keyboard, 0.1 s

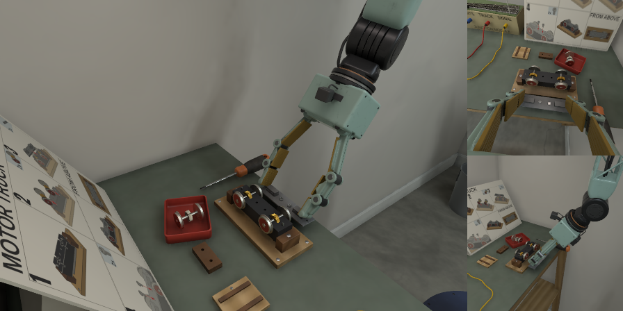R 112 425 525, -47 82 -32, -57 0 82, 111. Camera 477, 0 54 84, 100 0 0

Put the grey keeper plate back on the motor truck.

> a1 r13 s1 x9
